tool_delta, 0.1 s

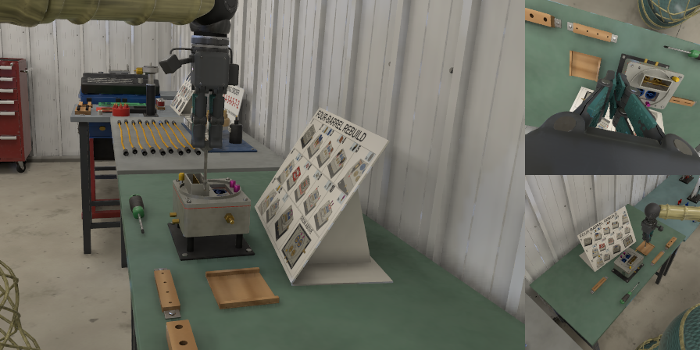R -89 168 874, -1 100 -1, -24 1 97, 3. Base. Camera 413, 1 26 97, 100 -6 0

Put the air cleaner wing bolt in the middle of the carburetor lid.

R488561496499500466497
